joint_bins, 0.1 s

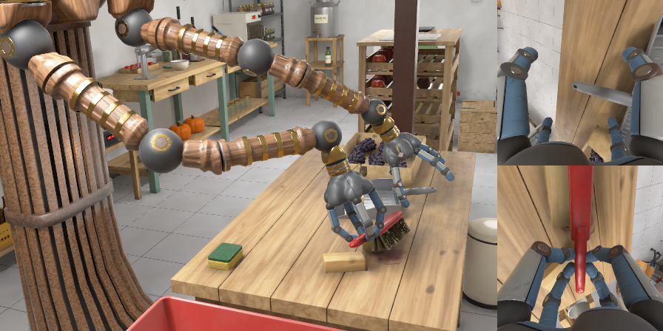R joints 4 52 -53 57 23 -77 97, 909 -15 80, 38 -4 -92, 48 -84 23, 25, tips 0 -23 174, 20 5 174, 4 21 174, -21 -3 174. L joints -8 81 123 46 -83 -30 6, 1004 430 83, 55 14 -82, -38 -83 -40, 195, tips 0 109 179, 110 0 179, 0 -110 179, -109 0 179. Torso joints 427. Camera 1169 -1314 721, -39 87 -32, 92 39 -5

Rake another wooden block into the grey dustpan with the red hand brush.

133 118 124 147 119 121 134 13 128 128 128 128 128 128 128 128 128 128 128 128 128 128 128 128 128 128 128 255 128 128 128 128 128 128 128 128 128 128 128 128 128
